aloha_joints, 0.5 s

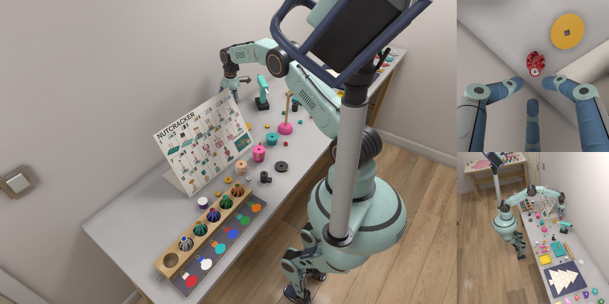R joints 15 49 58 4 61 -123, 640 -170 132, 9 0 -100, -28 96 -3, 31, tips 0 -23 147, 20 11 147, -20 12 146. Torso joints 282. Base. Camera -166 748 970, 49 -53 -70, -77 -63 -6
[0.266, 0.847, 1.015, 0.065, 1.065, -2.151, 0.22, 0.000, -0.023, 0.147, 0.020, 0.011, 0.147, -0.020, 0.012, 0.146, 0.282, 0.000, 0.000, 0.000]

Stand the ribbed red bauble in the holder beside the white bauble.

[0.265, 0.871, 1.031, 0.068, 1.026, -2.178, 0.22, 0.000, -0.023, 0.147, 0.021, 0.012, 0.147, -0.021, 0.012, 0.146, 0.282, 0.000, 0.000, 0.000]
